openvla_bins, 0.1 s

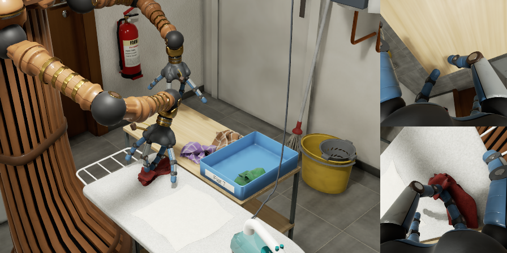R -155 162 2064, -29 94 16, 53 2 85, 0, tips 0 -17 177, 115 0 177, 0 2 177, -115 0 177. L -62 -135 2442, 2 85 52, -50 46 -74, 34, tips 0 27 179, 146 0 157, 0 -27 179, -146 0 158. Base. Camera 2124, -2 -86 -52

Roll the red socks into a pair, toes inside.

129 130 130 136 132 122 0 128 128 128 128 128 128 128 128 128 128 128 128 128 128 128 128 128 128 45 128 128 128 128 128 128 128 128 128 128 128 128 128 128 128
